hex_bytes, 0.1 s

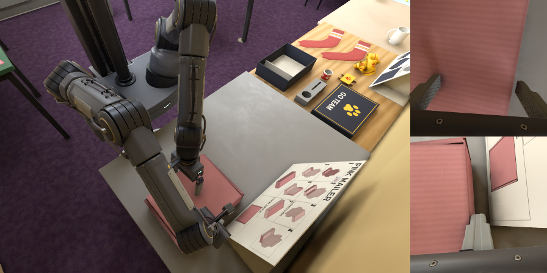R 62 757 158, 34 88 32, 67 1 -74, 0. L -56 730 291, -8 97 -22, -70 10 71, 110. Base. Camera 832, 1 83 55, 100 -2 0

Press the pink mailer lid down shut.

800800800800800800FFF7FB8008127E78007FC00C800800800
